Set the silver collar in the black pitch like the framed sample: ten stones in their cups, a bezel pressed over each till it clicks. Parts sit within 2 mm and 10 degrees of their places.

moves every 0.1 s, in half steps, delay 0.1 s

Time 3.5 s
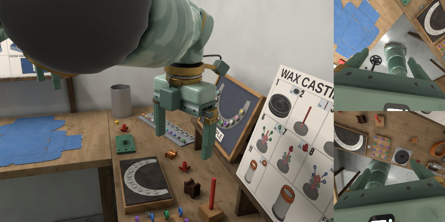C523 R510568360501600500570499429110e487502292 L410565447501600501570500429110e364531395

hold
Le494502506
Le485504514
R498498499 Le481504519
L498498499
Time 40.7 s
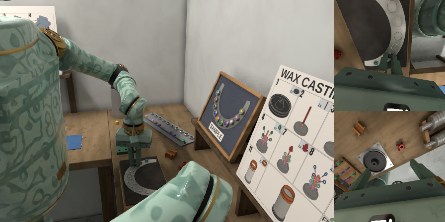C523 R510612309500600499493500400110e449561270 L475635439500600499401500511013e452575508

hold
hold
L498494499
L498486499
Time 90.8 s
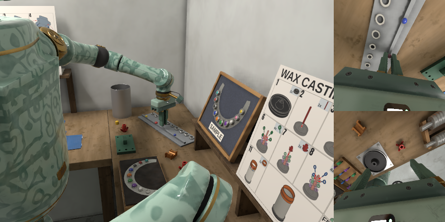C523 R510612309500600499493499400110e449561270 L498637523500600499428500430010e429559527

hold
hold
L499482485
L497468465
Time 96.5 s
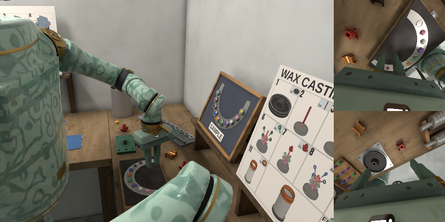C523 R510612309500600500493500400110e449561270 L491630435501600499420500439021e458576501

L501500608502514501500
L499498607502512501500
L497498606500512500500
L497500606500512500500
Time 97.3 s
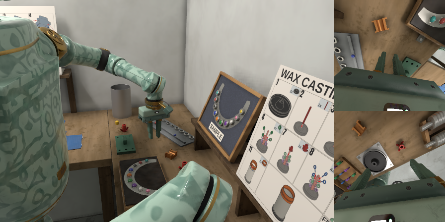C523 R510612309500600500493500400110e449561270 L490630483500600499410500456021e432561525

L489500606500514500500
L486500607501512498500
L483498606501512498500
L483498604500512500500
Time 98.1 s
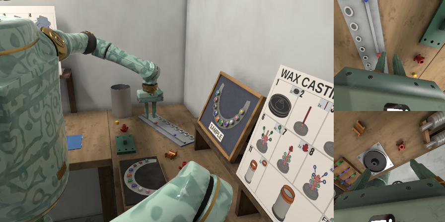C523 R510612309500600500493500400110e449561270 L483630529500600499403500474021e416546532

L476516593501512498500
L478526581503510499500
L484532556502506501500
L491532529500504500500
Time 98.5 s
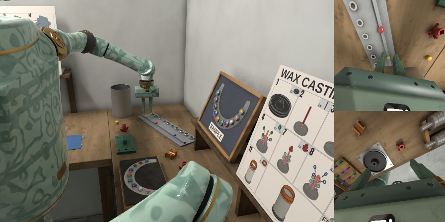C523 R510612309500600500493500400110e449561270 L478633550500600499402500483021e416546532

L497520510
L499506502
L500500500502500501500
hold
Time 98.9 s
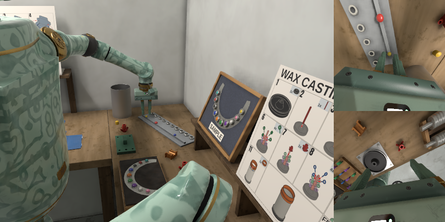C523 R510612309500600499493500400110e449561270 L477638554500600498401500484021e417549531

hold
hold
L498504499
L500510500
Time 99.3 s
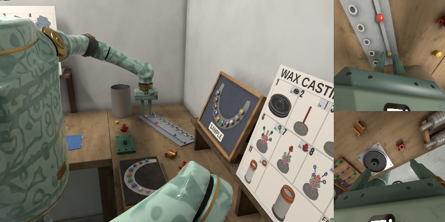C523 R510612309500600499493499400110e449561270 L477638554500600499401500484021e417549531

L500512500
L500508500
L500506500
hold
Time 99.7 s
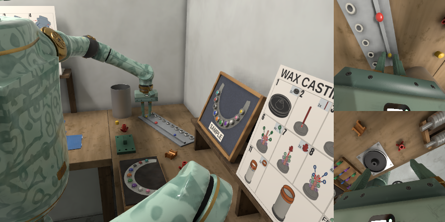C523 R510612309500600499493500400110e449561270 L477640554500600499401500484021e418550531

hold
L498500499500500500489
hold
hold
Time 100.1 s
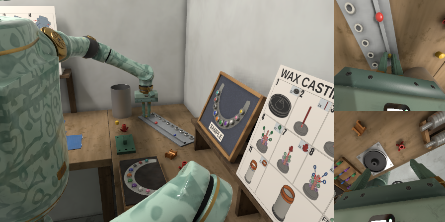C523 R510612309500600499493500400110e449561270 L477641554500600499401500484011e418551531

hold
L500498500
L500492500
L500486500
L500478500
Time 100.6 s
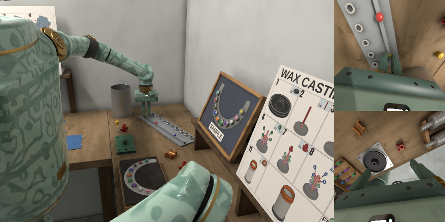C523 R510612309500600499493499400110e449561270 L477640554500600499401500484011e418550531

L500474500
L498482499
hold
L500500500
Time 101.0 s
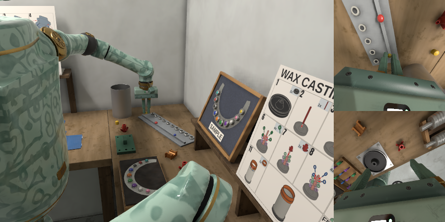C523 R510612309500600499493500400110e449561270 L477636554500600499401500484011e416548532

hold
L501496498
L503482484500498500500
L509468465500494500500
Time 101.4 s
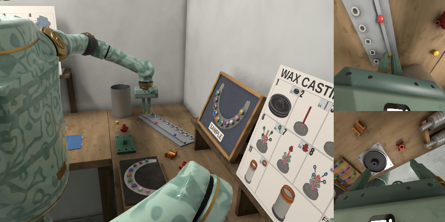C523 R510612309500600499493499400110e449561270 L477635553500600499401500484011e416548532

L518470437500488500500
L525482411500484500500
L528492400500484500500
L528498395498482499500
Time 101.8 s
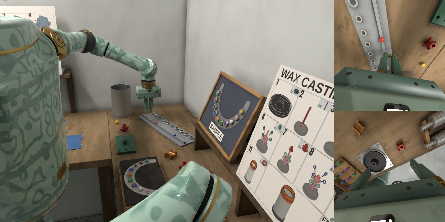C523 R510612309500600499493499400110e449561270 L482630538500600500403500475011e415545532

L524500394498482499500
L524500394500482500500
L522500394500482500500
L520500393500482500500
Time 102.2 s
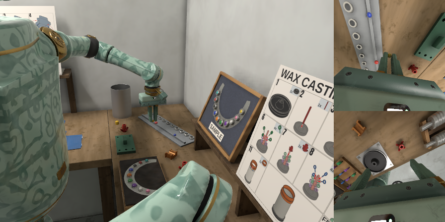C523 R510612309500600499493499400110e449561270 L487630515501600500408500462011e419550531

L517500394498482499500
L518500392497482501500e547536479
L514500391499482502500
L514500393500482500500
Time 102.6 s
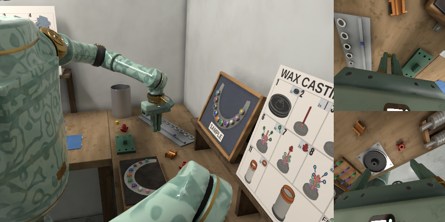C523 R510612309500600499493499400110e449561270 L492630491500600499414500450011e428558527

L510500392500480500500
L509500394500480500500
L508500391498482499500
L506500391498482499500
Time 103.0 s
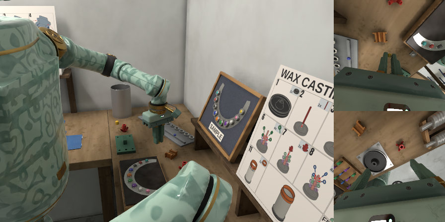C523 R510612309500600499493499400110e449561270 L494630467500600500422500438011e441567519

L503500392500482500500
L503498394500482500500
L502498391500482500500
L497500392500482500500
